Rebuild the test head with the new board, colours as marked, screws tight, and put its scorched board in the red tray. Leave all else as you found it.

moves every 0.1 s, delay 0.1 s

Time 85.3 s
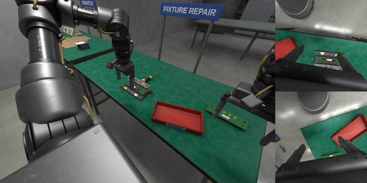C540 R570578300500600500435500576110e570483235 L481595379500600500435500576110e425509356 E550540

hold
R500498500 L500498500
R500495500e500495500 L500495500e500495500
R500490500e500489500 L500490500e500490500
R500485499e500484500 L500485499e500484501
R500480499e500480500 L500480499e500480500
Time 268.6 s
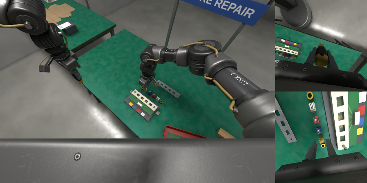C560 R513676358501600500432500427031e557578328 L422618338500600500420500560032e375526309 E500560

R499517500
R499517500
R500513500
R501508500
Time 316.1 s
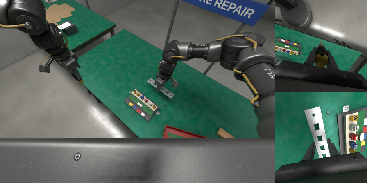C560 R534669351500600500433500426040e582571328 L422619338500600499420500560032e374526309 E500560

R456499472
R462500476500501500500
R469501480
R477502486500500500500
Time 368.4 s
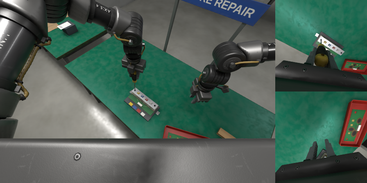C560 R572646319500600500500500400026e625549309 L493635350500600500592500461031e446529329 E500560

L504477496500476500500
L509476491500459500500
L517483484500449500500
L522492480500446500500
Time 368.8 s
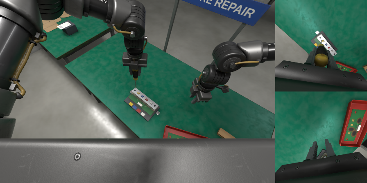C560 R572646319500600500500500400026e625549309 L495626348500600500600500500031e444527329 E500560

L525498477500446500500e515509500
L525499477500445500500e520506498
L525499476499445500500
L525499476499445500500e520511498
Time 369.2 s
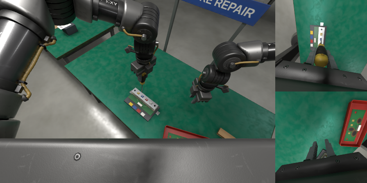C560 R572646319500600500500500400026e625549309 L505625339500600500571500570031e449530329 E500560

L525498477500445500500e520508497
L525499477500446500500e524501494
L524499477500448500500e524499493
L522499479500451500500e523496492
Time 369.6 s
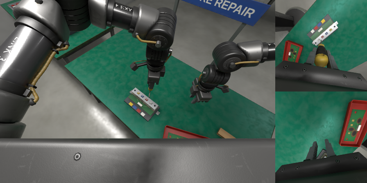C560 R572646319500600500500500400026e625549309 L516625329500600500502500600031e458533328 E500560

L519498482500457500500e519498493
L515499486500466500500e514502495
L510499491500477500500e510505497
L506500494500486499500e505504499
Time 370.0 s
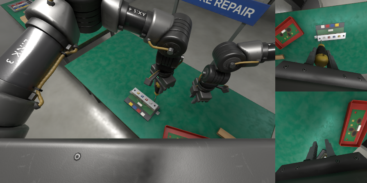C560 R572646320500600500500500400026e624549309 L523624322500600500449500586031e466533325 E500560

L502499498500493499500
L500500499
hold
hold
hold
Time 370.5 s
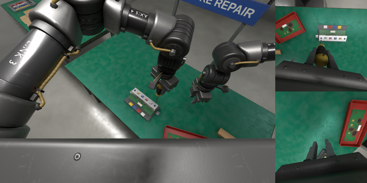C560 R572646319500600500500500400026e625549309 L524624321500600500441500581031e467534325 E500560

L500505500500507501500
L500511500500514501500
L500515500500518500500
L500516500500518500500
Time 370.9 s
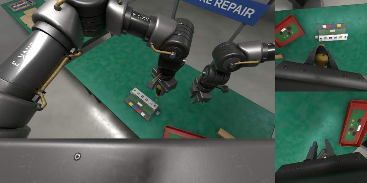C560 R572646319500600500500500400026e625549309 L524627321500600500452500588031e468535325 E500560

L499515499500518500500
L499513499500518500500
L500510500500518500500
L500508500500520500500
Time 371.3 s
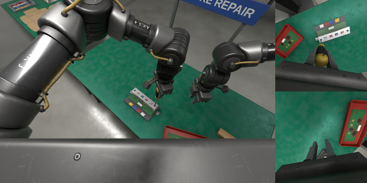C560 R572646319500600500500500400026e625549309 L524634321500600500476500597031e469538325 E500560

L500505500500532500500e504493497
L499503500500546500500e504487496
L500502501500554500500
L500502500500555500500e502494498
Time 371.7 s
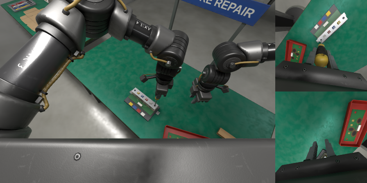C560 R572646320500600500500500400026e625549310 L524635322500600500527500596031e471535324 E500560

L500502500500555500500e501502500
L500502500500555500500e501502500
L500502501500555500500e501502500
L500502500500555500500e500501500
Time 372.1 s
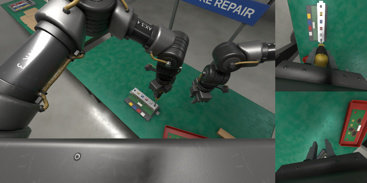C560 R572646320500600500500500400026e625549309 L524635322500600500588500548031e471534323 E500560

L500502500500555500500e499504501
L500502500500555500500
L500502500500556500500e501502500
L500502500500556500500e499502501
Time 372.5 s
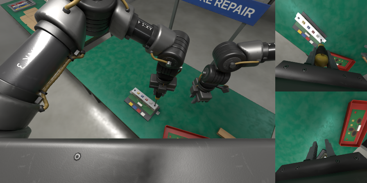C560 R572646319500600500500500400026e625549309 L525635322500600500596500472031e472534323 E500560

L500502500500555500500e500505501
L500502500500555500500
L500502500500555500500e500500500
L500502500500556500500e497503502
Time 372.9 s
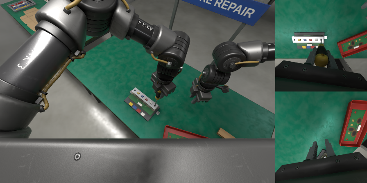C560 R572646320500600500500500400026e625549309 L525635322500600500548500412031e472534323 E500560

L499502500500555500500
L499502500499555500500e498500501
L499502500500555500500e499502501
L500502499500555500500e500505501
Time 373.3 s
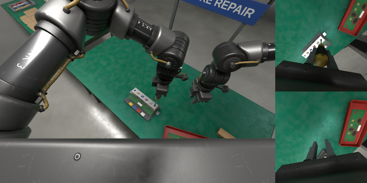C560 R572646320500600500500500400026e625549310 L525635322500600500471500404031e472533323 E500560

L499502500500555500500
L499502500500556500500e501502500
L499502500500556500500
L500502500500552500500
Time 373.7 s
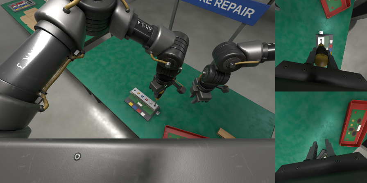C560 R572646320500600500500500400026e625549310 L525635321500600500412500452031e472534323 E500560

L499502500500534500500
L500502500500513500500
L500502500
hold
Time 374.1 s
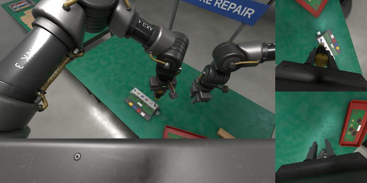C560 R572646320500600500500500400026e625549310 L525635321500600500400500491031e473531322 E500560

L500502500500500500500
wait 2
L500499500500496500500
L500496500500489500500
L500495500500471500500
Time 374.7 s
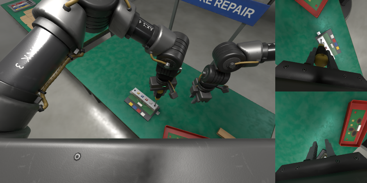C560 R572646320500600500500500400026e625549310 L525635321500600500401500490031e473531322 E500560

L500497500500453500500
L500499500500444500500
L499500500500442500500
L500500500500442500500
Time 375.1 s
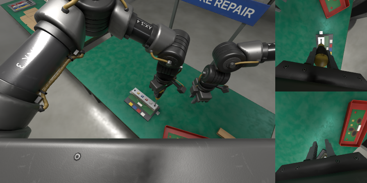C560 R572646320500600500500500400026e625549309 L525634321500600500422500437031e471535323 E500560

L500500500500442500500
L500500500501442500500
L499500500501442501500e499505501
L500500500500442500500e500501500
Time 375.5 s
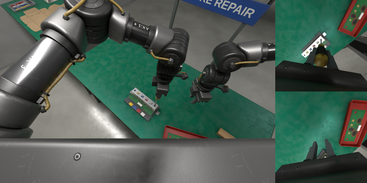C560 R572646319500600500500500400026e625549309 L525634321500600500494500400031e468541325 E500560

L500499500500442500500e500499500
L500499499500441500500e500501500
L499500499500441500500e500500500
L499500500500442500500e500501500
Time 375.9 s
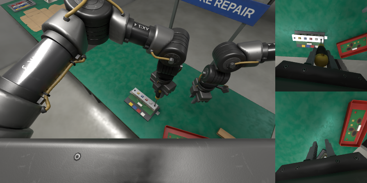C560 R572646319500600500500500400026e625549309 L525634322500600500570500428031e469541325 E500560

L499500500500441500500e500500500
L500500500500442500500e500501500
L500499500501442500500e502500499
L500499499500442501500e502498499
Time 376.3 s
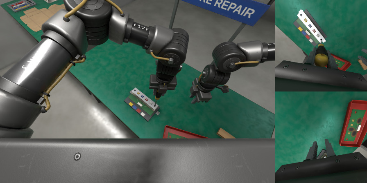C560 R572646319500600500500500400026e625549309 L524634322500600500600500503031e468542325 E500560

L499500499500442500500e501497499
L499500499500441500500e499497500
L499500500500442500500e500501500
L500499500500441500500e500500500
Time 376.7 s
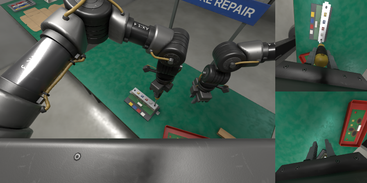C560 R572646319500600500500500400026e625549309 L524634321500600500565500576031e468541325 E500560

L500500500500445500500e500500500
L500502499500457500500
L500505499500478500500
L500505500500510500500
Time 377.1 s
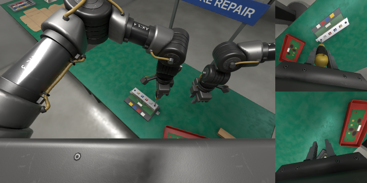C560 R572646319500600500500500400026e625549309 L524634321500600500496500600031e468542325 E500560

L500502500500538500500
L500502500500553500500
L500502500500557500500
L500502500500557500500
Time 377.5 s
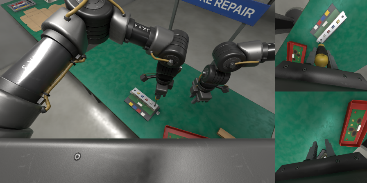C560 R572646320500600500500500400026e625549310 L525635322500600500532500595031e469540325 E500560

L500501500500557500500
L500501500499557500500
L500502500499557500500e503492497
L500501500500557500500e503497498
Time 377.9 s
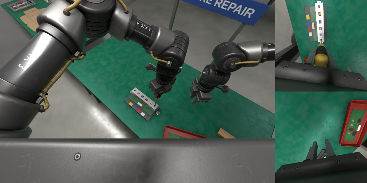C560 R572646320500600500500500400026e625549309 L525635322500600500590500543031e471535323 E500560

L500501499500556500500e501502500
L500501500499557500500
L499502500499556500500e498500501
L499502500499556500500e499502501
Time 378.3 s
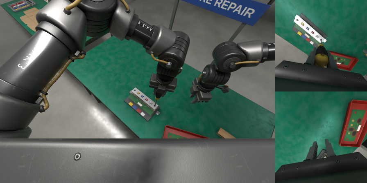C560 R572646320500600500500500400026e625549309 L525635322499600500594501465031e472534323 E500560

L499502499500556500500e500505501
L500502500499556500500e499503501
L500501500499555500500e500501500
L499501500499556500500e500501500
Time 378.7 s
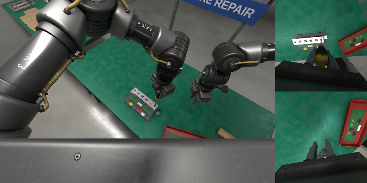C560 R572646320500600500500500400026e625549309 L525635322500600500540500408031e472534323 E500560

L499502499500556500500e500500500
L499502499500556500500e499502501
L499502500500556500500
L499502500499556500500e501498499
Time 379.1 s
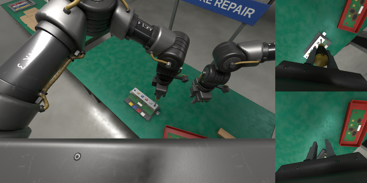C560 R572646320500600500500500400026e625549310 L525635321500600500463500407031e472534323 E500560

L499502500499556500500e499503501
L500502500500556500500
L499502500499552500500
L500502500500534500500
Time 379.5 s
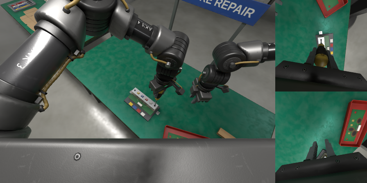C560 R572646319500600500500500400026e625549309 L525635321500600500408500461031e472533322 E500560

hold
L500501500500503501500
hold
hold
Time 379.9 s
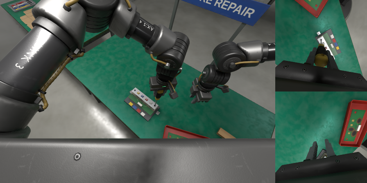C560 R572646320500600500500500400026e625549310 L525635321500600500400500491031e473531321 E500560

L499498500500496500500
L499496500500490500500
L499496500500472500500
L500498500500453500500
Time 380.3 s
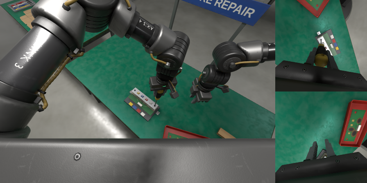C560 R572646319500600500500500400026e625549309 L524634321500600500401500485031e473531321 E500560

L500499500500443500500
L500499500500442500500
L500500500501443500500
L500500500501442500500
